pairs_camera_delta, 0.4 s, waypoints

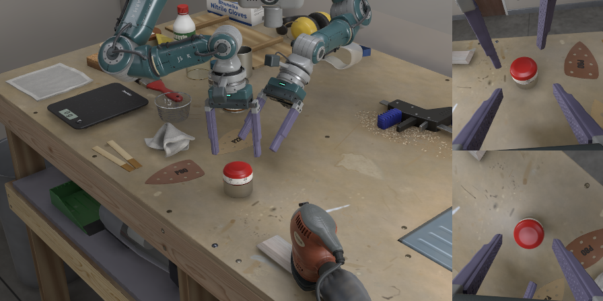R 20 -2 1551, 10 90 42, -94 -6 33, 80. L 70 -23 1610, -48 87 -14, -71 -29 64, 80. Camera 885, -4 -86 -51

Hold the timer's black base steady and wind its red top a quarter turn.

R: position x=+2 y=+2 z=+1 rotation rx=+0.3 ry=+2.1 rz=+1.2 | L: position x=-8 y=+13 z=-2 rotation rx=-1.0 ry=-7.6 rz=+0.5
